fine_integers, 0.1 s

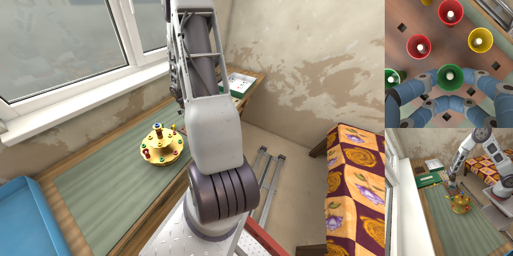R 608 -342 67, -17 -17 -97, -70 71 0, 18, tips 18 -15 145, 18 19 146, -18 4 141, -18 -5 141. Base. Head -53 45. Camera 252 125 623, 43 -56 -71, -80 -60 0
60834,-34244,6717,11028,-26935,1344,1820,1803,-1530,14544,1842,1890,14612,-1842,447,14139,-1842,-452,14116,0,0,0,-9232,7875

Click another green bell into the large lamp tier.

62234,-32944,10817,11384,-26797,1388,360,1814,2254,12050,1842,-3504,10420,-1842,-3349,10950,-1842,3323,11030,4,19,0,-9232,7875
